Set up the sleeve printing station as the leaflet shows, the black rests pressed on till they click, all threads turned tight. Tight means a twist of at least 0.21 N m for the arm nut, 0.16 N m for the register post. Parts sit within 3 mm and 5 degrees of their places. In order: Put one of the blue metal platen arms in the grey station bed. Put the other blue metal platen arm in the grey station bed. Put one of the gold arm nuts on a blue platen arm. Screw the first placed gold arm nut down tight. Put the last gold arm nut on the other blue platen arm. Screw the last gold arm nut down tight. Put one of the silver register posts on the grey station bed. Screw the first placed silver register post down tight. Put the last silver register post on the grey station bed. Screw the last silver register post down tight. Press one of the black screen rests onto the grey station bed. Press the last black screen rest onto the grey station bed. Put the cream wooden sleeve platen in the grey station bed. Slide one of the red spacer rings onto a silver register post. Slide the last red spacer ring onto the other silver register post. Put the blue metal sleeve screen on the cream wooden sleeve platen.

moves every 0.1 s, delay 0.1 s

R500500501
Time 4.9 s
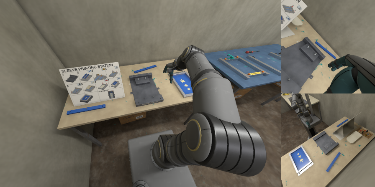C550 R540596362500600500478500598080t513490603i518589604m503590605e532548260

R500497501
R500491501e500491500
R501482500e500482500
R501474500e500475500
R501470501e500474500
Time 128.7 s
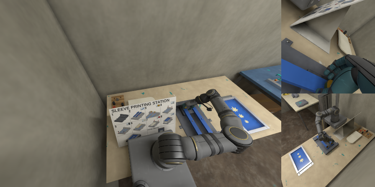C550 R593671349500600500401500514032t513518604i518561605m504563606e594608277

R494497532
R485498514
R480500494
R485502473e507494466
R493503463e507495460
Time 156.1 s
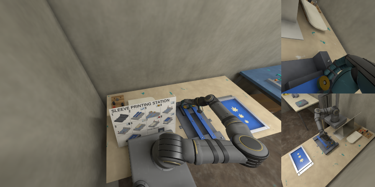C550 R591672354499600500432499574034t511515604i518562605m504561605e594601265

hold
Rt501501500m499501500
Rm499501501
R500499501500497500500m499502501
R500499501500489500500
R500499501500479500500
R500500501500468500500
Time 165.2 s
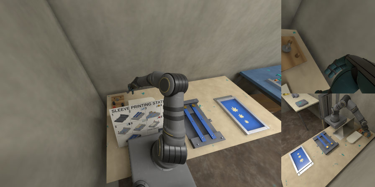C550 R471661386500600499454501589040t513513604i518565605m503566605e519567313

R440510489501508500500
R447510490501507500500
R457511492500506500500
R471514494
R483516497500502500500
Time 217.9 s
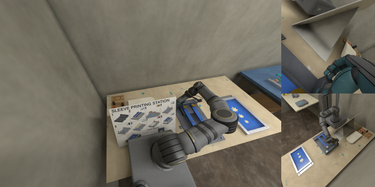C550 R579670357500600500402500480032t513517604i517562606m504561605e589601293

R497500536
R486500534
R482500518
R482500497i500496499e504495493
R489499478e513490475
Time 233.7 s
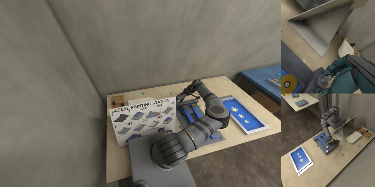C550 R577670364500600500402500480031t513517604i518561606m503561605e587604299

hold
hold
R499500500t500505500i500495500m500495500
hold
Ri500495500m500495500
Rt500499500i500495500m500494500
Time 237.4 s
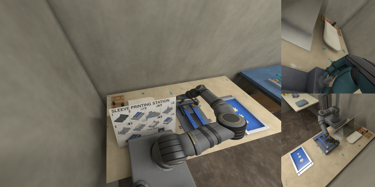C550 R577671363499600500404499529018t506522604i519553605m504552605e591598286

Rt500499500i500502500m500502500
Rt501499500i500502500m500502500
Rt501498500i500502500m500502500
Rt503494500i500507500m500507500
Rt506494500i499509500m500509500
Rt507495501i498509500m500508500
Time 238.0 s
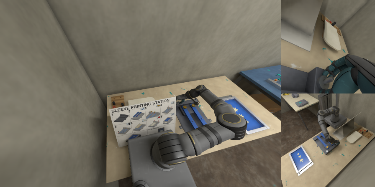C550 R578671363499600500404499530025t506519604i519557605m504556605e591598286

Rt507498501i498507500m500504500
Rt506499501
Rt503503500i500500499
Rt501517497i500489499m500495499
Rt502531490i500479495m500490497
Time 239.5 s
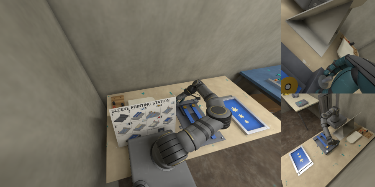C550 R578670363499600500402499480033t512516605i518562606m504562605e587603298

Rt500501500
R499500500
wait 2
Rt500505500i500494500m500496500
Rt500506500i500493500m500495500
Rt500506500i500493500m500495500
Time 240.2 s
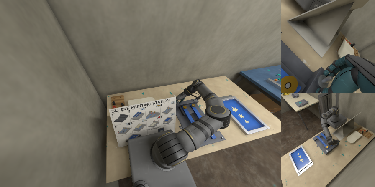C550 R577670363499600500402499480028t512519605i518559606m504560605e587603299

Rt500501500i500495500m500495500
Ri500498499m500495500
Rm500495500
Rm500495500
Rt501507498i499494498m500499499
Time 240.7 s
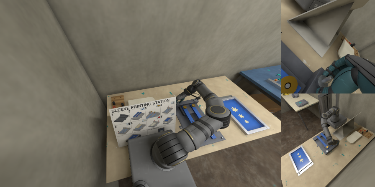C550 R577670363499600500402499480022t512520605i518556605m504553606e587603298

Rt502524493i499484495m500494497
Rt504533487i499478492m500491495
Ri499478492
Rt503532487i498477491m501490496
Rt504535484i497474489m501490496
Rt504537482i499473488m501490495
Rt504532485i502477490m501491495
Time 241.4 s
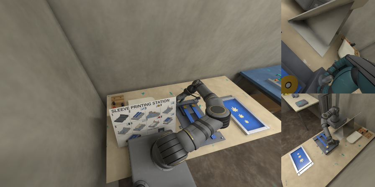C550 R577671363500600500402500480018t513522605i516555605m503551605e587603299

Rt503535483i499475489m501491495
R500499499500502500500
R500498500500509500500m500489495
R500499499500515500500t505538480i500472487m500488494
R500499499500518500500t506539479i499471486
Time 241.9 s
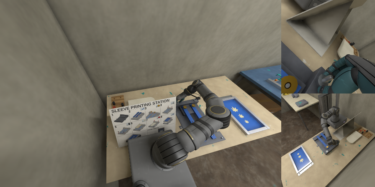C550 R578671363499600499401499486017t511523604i518555605m503551604e588602296

R499498499500517500500e507497483
R499498499500516500500i498472486
R500498500501515500500t510537481i498473487
R500498500501514499500t511534484i498476489m501491495
R500498501500514499500
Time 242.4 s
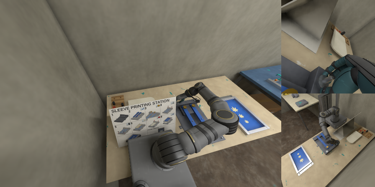C550 R577671363499600500401499511016t506524604i518553605m503551605e590600290

R500498501500515500500t514537481i498475488m501489494
R500500500500500500500t516538479i498474487m501488494
Rt517538479
hold
hold
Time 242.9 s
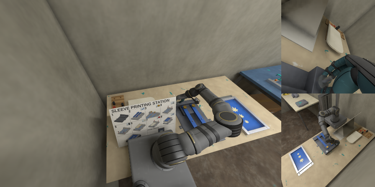C550 R577671363499600500402499519015t505524603i519553605m504551604e590600289

Rt516538479
hold
R499500499500502499500t517538479i497473487
R499500499500505499500
R500500499500507499500t518539478
R500500499500508500500
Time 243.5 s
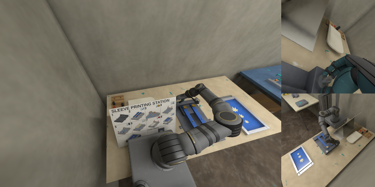C550 R577671364499600500402499521015t505524603i519553605m504550604e590599288

R500500499500507500500
R499500498500505499500t520539477i497473486
R499500498500504499500
hold
R500499500500499500500
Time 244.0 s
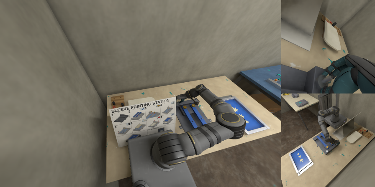C550 R577671364499600500404499529015t506524603i519553605m504550604e591598286

hold
hold
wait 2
R499499500500500500500
hold
hold
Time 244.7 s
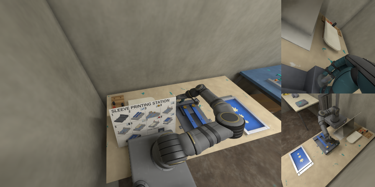C550 R578671364498600500404498527014t507524604i519553605m504550604e591599287

hold
Rt518539476i497471485m500493496
Rt515530487i497478491m500495498
Rt505509498i499493498m500499500
R499500498t499499500i500501500m500502501
Rt499499500i499501500
Rt500499500i499502500m500502500
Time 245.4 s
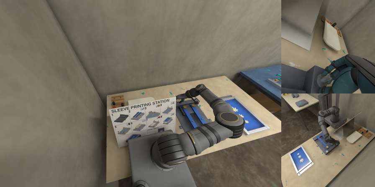C550 R578671364498600500404498527018t507522604i520556606m504549604e591599287

R499500499t501498500i500502500m500503500
Rt502494499i500506499m500508500
Rt505490500i499511499m500514501
Rt506491500i498507500m500513501
Rt504497501i498502500m500507501
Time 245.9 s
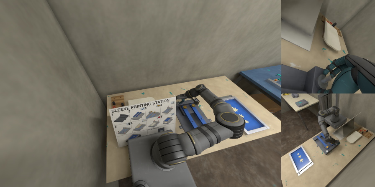C550 R578671364498600500404498527037t511514604i519565605m504562604e591599287

hold
Rt500502500
Rt500503500
hold
R499497501
R498485500t500502500
R493472501t500501500
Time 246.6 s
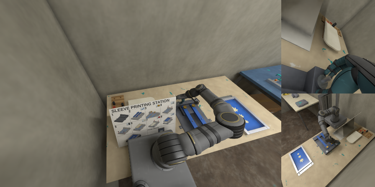C550 R577670364498600500404499527036t513515604i518563605m504564605e591599287

R478462506t500500501
R460461512t500499500
R444464517
R436468519
R431473518500500500500
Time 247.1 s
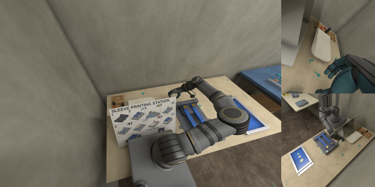C550 R560653369499600500404499527036t513515604i518563605m504564605e586587290

R428477517e483483519
R427482514500500500500e482486521
R426486511e480487522
R425491507e477487523
R424496504e475488524
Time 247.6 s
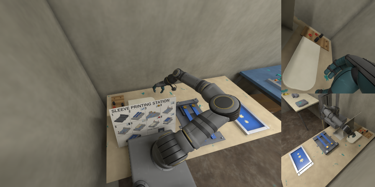C550 R527645375499600500404500527036t513515604i518563605m504564605e577580299

R424502500e473490524
R424507497e470492525
R425512494e468494525
R427517491500499500500e466496526
R429522488e463498525
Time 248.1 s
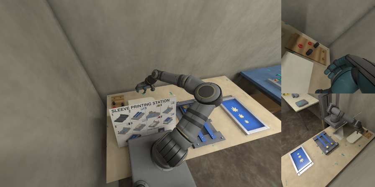C550 R492649374500600499404500527036t513515604i518563605m504564605e563576311

R432526486e460500524
R438528485501500500500e460502522
R445528485
R453526486
R461524488
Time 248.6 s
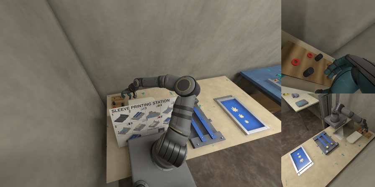C550 R465661367500600500404500526036t513515604i518563605m504564605e545577321

R473523492
R485522495
R494515498
hold
hold
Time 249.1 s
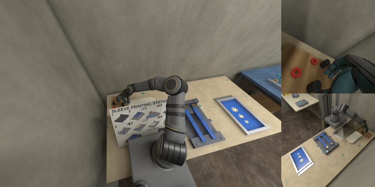C550 R457669365500600500404500526036t513515604i518563605m504564605e538579324

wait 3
R501499500
hold
hold
R502504500
R503510501
R502518501
R501522501
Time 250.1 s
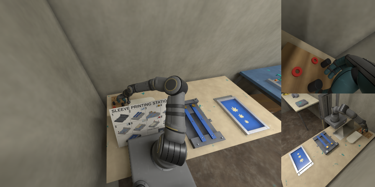C550 R458671365500600500404500527036t513515604i518563605m504564605e538581325

R500519500
R500511500
R501505500
hold
hold
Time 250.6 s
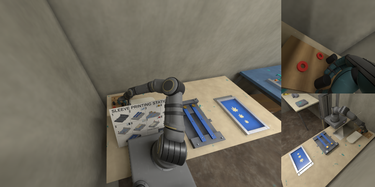C550 R458678365500600500404500527036t513515604i518563605m504564605e537584327

hold
Rt500503500i500498500m500498500
Rt500505500i500496500m500496500
Ri500496500m500496500
Rt500504500i500496500m500496500
Rt500504500i500496500m500496500
Rt500504500i500496500m500496500
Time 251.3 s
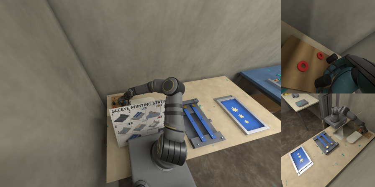C550 R458678365500600500404500527027t513519604i518559605m504559605e537584327

Rt500504500i500496500m500496500
Rt500504500i500496500m500496500
Rt500504500i500496500m500496500
Rt500499500i500501500m500496500
Ri500501500m500496500
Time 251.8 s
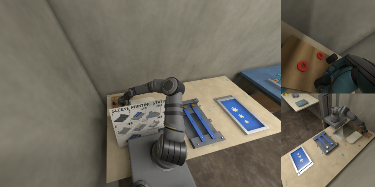C550 R458678365500600500404500527018t513523605i518555606m504553605e537584327

Rm500495500
Rt500504499i500498500m500501500
Rt500509498i500495499m500500499
Rt500508498i500496499m500501499
Rt500506499m500499499
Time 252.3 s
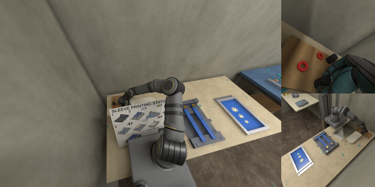C550 R458678365500600500404500527017t513523604i518555605m504552605e537584327

Rt501506499i500496499m500498499
Rt501507498i500495498m500497499
hold
Ri499495499
R501497500t501507499
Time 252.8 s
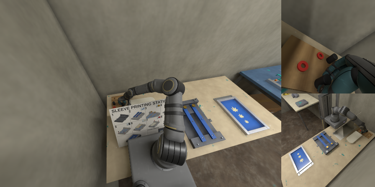C550 R458678365500600500404500527015t513525604i518554605m503551605e537584327

R502486500
R506473501
R524468505500501499500i500494498
R544470508500503499500t500508498
R562477512500505500500
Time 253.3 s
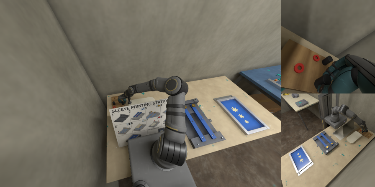C550 R461670366500600500404500527015t513525605i517554605m503551605e540580324

R570483513500505500500t501510497i500494498
R574487514499505500500i500493498m500497499
R574488514499505500500t501510497
R575489512499506500500
R575489510500506500500
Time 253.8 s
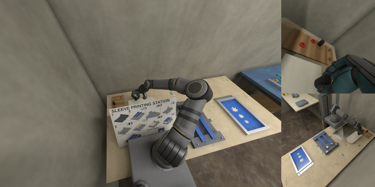C550 R494662372500600500406500535015t513525604i518554605m503551605e565578311

R575490506500506500500e536507469
R575491503500506500500
R576492499500506500500
R576492496500506499500
R575493493499506499500
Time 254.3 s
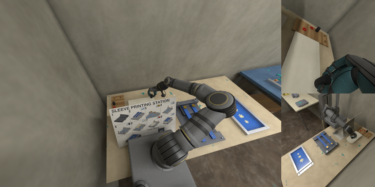C550 R525658374500600500410500543015t513525604i518554605m503551605e578580298

R575494490499506499500
R574495486500506500500
R573496481500506500500
R571498474500506500500
R569500469499507500500e511508465
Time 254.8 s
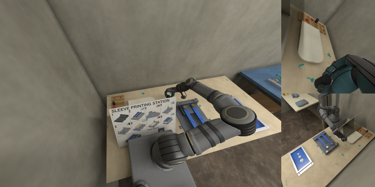C550 R562655367500600500415500552015t513525604i518554605m503551605e587583280

R566501463499507500500
R563503460499506499500
R561503457500506499500
R559504454500506499500
R557505451500506500500
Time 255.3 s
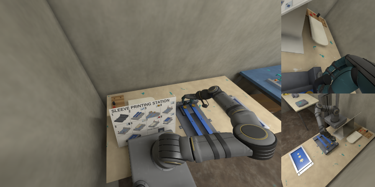C550 R592656350500600500420500561015t513525604i518554605m503551605e589586264

R555506449499506500500
R552507447499506500500
R549508444499506500500e499512473
R547508442499506500500e499513475
R545509442500505500500e499514478
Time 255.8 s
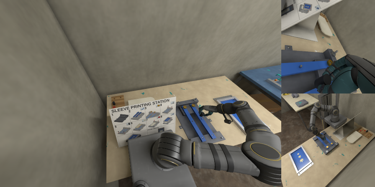C550 R614659328500600500426500567015t513525604i518554605m503551605e589589254

R542508445500505499500e499512483
R538508449499504499500e500513488
R534506456499504500500
R529506463499504500500
R521510473
